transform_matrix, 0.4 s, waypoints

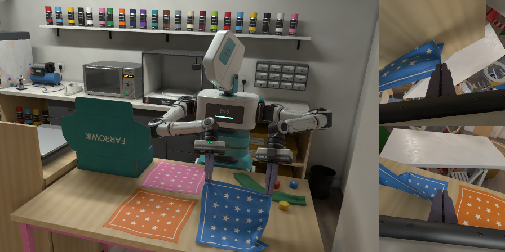R 632 27 169, 79 17 -59, 21 -98 1, 2. L 660 263 169, 65 -3 -76, 28 94 20, 2. Base. Camera 1704 224 747, -92 -24 -32, -27 96 4
right matrix: 0.575 0.213 0.790 0.632 0.132 -0.977 0.168 0.027 0.807 0.007 -0.590 0.169; gripper: 0.002
left matrix: -0.711 0.277 0.646 0.660 0.343 0.939 -0.026 0.263 -0.614 0.203 -0.763 0.169; gripper: 0.002
base: 0.000 0.000 0.000

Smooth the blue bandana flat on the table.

right matrix: 0.657 0.216 0.722 0.578 0.152 -0.976 0.153 0.025 0.738 0.009 -0.674 0.124; gripper: 0.000
left matrix: -0.685 0.416 0.598 0.608 0.519 0.855 0.000 0.262 -0.511 0.310 -0.802 0.123; gripper: 0.005
